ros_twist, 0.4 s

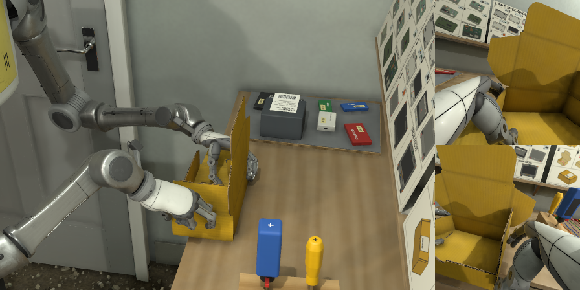R 557 -23 66, 8 41 -91, 99 -12 4, 79, tips 11 4 134, 22 100 135, 7 99 135, -10 44 71. L 622 194 27, 28 -74 -61, -95 -13 -28, 63, tips 13 -14 130, 25 -93 135, 7 -94 135, -11 -43 71. Base. Camera 809 -995 880, -16 83 -53, 98 18 -1

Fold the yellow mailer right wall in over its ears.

right_twist: {linear: {x: 0.001, y: -0.002, z: 0.000}, angular: {x: 0.00, y: -0.01, z: 0.05}}
right_gripper: {position: 0.076}
right_thumb: {thumb_x: -0.001, thumb_y: 0.003, thumb_z: 0.000}
right_index: {index_x: 0.004, index_y: -0.002, index_z: 0.000}
right_middle: {middle_x: 0.000, middle_y: -0.006, middle_z: 0.000}
right_ring: {ring_x: 0.000, ring_y: 0.000, ring_z: 0.000}
left_twist: {linear: {x: 0.000, y: 0.000, z: 0.000}, angular: {x: 0.00, y: 0.00, z: 0.00}}
left_gripper: {position: 0.076}
left_thumb: {thumb_x: 0.000, thumb_y: 0.000, thumb_z: 0.000}
left_index: {index_x: 0.000, index_y: -0.002, index_z: 0.003}
left_middle: {middle_x: 0.000, middle_y: 0.000, middle_z: 0.000}
left_ring: {ring_x: 0.000, ring_y: 0.000, ring_z: 0.000}
cmd_vel: {linear: {x: 0.000, y: 0.000}, angular: {z: 0.000}}
